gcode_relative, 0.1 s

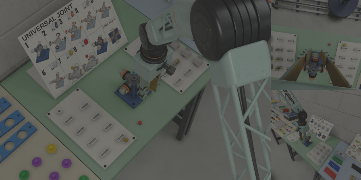R 731 -359 108, 0 0 -100, 0 100 0, 44. Base. Camera 293 255 1359, 33 -40 -86, -74 -68 3

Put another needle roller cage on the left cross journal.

G91 G1 X0.9 Y-8.5 Z9.6
